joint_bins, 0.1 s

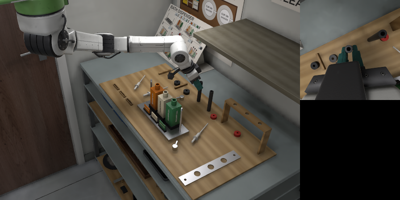R joints -43 60 81 75 -51 -61 -17, 972 -22 108, 48 -13 -87, -26 -97 0, 16. Torso joints 569. Base. Camera 154 -934 950, 41 68 -61, 86 -51 0

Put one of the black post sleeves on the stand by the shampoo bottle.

127 130 127 132 127 124 127 24 128 128 128 128
